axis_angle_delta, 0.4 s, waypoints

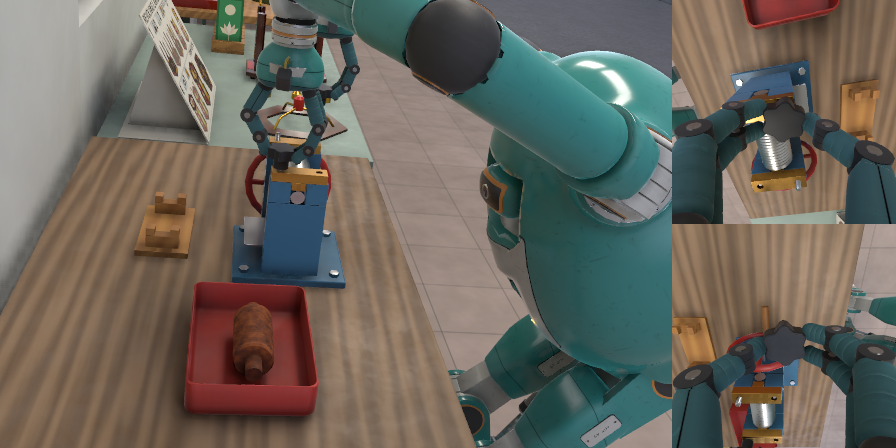R 430 -188 228, 1 1 -100, -100 -5 -1, 30, tips 0 -23 144, 12 24 146, -12 23 146. L 503 57 208, 0 1 -100, 97 -22 0, 30, tips 0 24 145, 12 -23 146, -12 -23 146. Base. Camera 580 1059 590, -15 -89 -44, -99 10 12

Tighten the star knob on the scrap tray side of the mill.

right position: 0.0 0.0 0.0; rotation: -0.18 0.42 -0.89 0.5; gripper: 1.5; thumb: 0.0 2.9 -1.4; index: 0.0 -2.6 -1.0; middle: 0.0 -2.5 -0.9
left position: 0.1 0.0 0.1; rotation: 0.00 0.01 -1.00 55.4; gripper: 1.6; thumb: 0.0 -2.1 -0.8; index: 0.0 1.6 -0.6; middle: 0.0 1.7 -0.6
base: 0.0 0.0 0.0
